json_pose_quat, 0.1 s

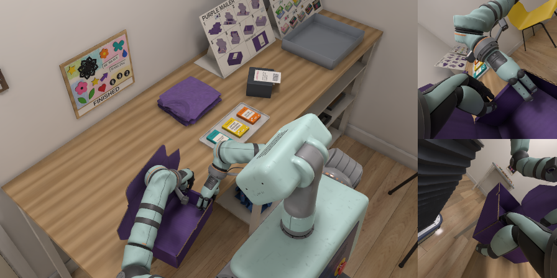R 385 -133 824, 0 5 -100, 0 100 5, 22, tips 13 24 104, 19 56 105, 4 61 105. L 453 -104 888, 3 -11 -99, -20 97 -11, 5, tips 13 -30 104, 18 -49 105, 3 -46 104. Base. Camera -118 451 1974, 45 -52 -73, -76 -65 0
{"right": {"position": [0.385, -0.133, 0.824], "rotation": [0.000, 0.002, 1.000, 0.025], "gripper": 0.022, "thumb": [0.013, 0.024, 0.104], "index": [0.019, 0.056, 0.105], "middle": [0.004, 0.061, 0.105]}, "left": {"position": [0.453, -0.104, 0.888], "rotation": [0.009, -0.099, 0.994, -0.054], "gripper": 0.005, "thumb": [0.013, -0.030, 0.104], "index": [0.018, -0.049, 0.105], "middle": [0.003, -0.046, 0.104]}, "base": [0.000, 0.000, 0.000]}

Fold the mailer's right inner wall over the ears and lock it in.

{"right": {"position": [0.387, -0.133, 0.823], "rotation": [-0.001, 0.002, 1.000, 0.025], "gripper": 0.021, "index": [0.019, 0.054, 0.105]}, "left": {"position": [0.455, -0.101, 0.879], "rotation": [0.003, -0.100, 0.994, -0.045], "gripper": 0.012, "index": [0.018, -0.049, 0.106], "middle": [0.003, -0.060, 0.111]}}
